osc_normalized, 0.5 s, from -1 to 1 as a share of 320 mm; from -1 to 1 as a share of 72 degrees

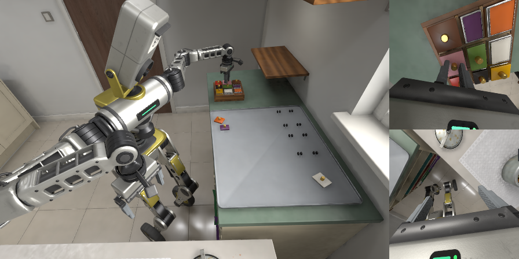R 319 -244 242, 0 0 -100, 0 -100 0, 110. L 68 715 74, 0 1 -100, 5 -100 -1, 23. Base. Camera 634 -375 753, -47 57 -67, 82 57 -8

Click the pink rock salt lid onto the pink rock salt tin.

[0.000, 0.000, 0.000, 0.000, 0.000, 0.000, -1.00, 0.003, 0.001, 0.044, 0.000, 0.000, 0.000, 0.60, 0.000, 0.000, 0.000]
